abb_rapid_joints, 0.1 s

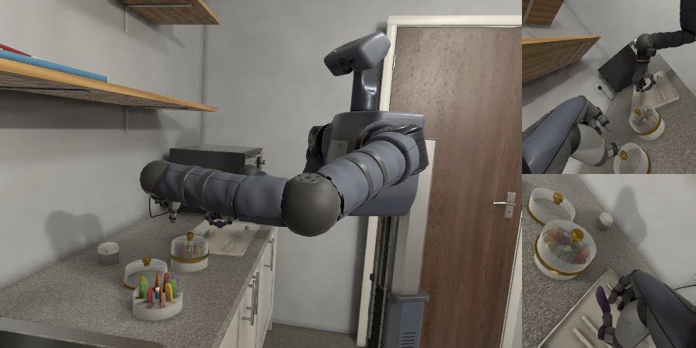R joints -5 38 -2 133 19 -89 29, 419 -311 99, -3 -8 -100, 99 -11 -2, 7, tips 17 31 107, 18 61 108, 7 44 68, -10 41 60, -21 40 54. L joints 72 39 -75 83 134 -52 -68, 556 34 237, 0 -49 -87, 0 87 -49, 8, tips 15 -31 125, 15 -63 125, 6 -43 74, -10 -40 66, -22 -39 60. Torso joints 840. Base. Camera 491 898 463, -17 -98 -13, -98 17 5
T_ROB_R: MoveAbsJ [-5.4,37.7,-1.9,133.2,19.4,-88.8,28.9], vmax, fine, tool0;
T_ROB_R: g_MoveTo 6.8;
T_ROB_R: Set_thumb [16.8,30.6,107.0];
T_ROB_R: Set_index [17.9,61.0,108.5];
T_ROB_R: Set_middle [6.5,43.9,67.6];
T_ROB_R: Set_ring [-9.8,40.9,60.0];
T_ROB_R: Set_little [-21.3,40.0,54.1];
T_ROB_L: MoveAbsJ [72.2,38.6,-75.4,83.1,134.3,-52.4,-68.4], vmax, fine, tool0;
T_ROB_L: g_MoveTo 7.7;
T_ROB_L: Set_thumb [14.8,-30.6,124.6];
T_ROB_L: Set_index [15.2,-63.3,125.2];
T_ROB_L: Set_middle [6.2,-43.4,74.3];
T_ROB_L: Set_ring [-10.0,-40.3,66.0];
T_ROB_L: Set_little [-21.6,-38.8,59.5];
Set_torso [840.0];
Set_base [0.0,0.0,0.0];

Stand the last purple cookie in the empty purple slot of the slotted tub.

T_ROB_R: MoveAbsJ [1.2,32.2,-5.9,131.5,21.9,-89.8,30.9], vmax, fine, tool0;
T_ROB_R: g_MoveTo 3.6;
T_ROB_R: Set_thumb [17.2,31.9,105.6];
T_ROB_R: Set_index [18.9,57.2,106.4];
T_ROB_R: Set_ring [-9.9,40.7,59.9];
T_ROB_R: Set_little [-20.9,40.0,54.1];
T_ROB_L: MoveAbsJ [72.5,38.0,-76.5,84.1,133.8,-51.0,-67.5], vmax, fine, tool0;
T_ROB_L: g_MoveTo 7.8;
T_ROB_L: Set_thumb [14.9,-30.5,124.6];
T_ROB_L: Set_index [14.8,-63.1,125.1];
T_ROB_L: Set_middle [6.2,-43.5,74.5];
T_ROB_L: Set_ring [-10.0,-40.3,66.2];
T_ROB_L: Set_little [-21.6,-39.1,59.3];
Set_base [0.1,0.0,0.0];
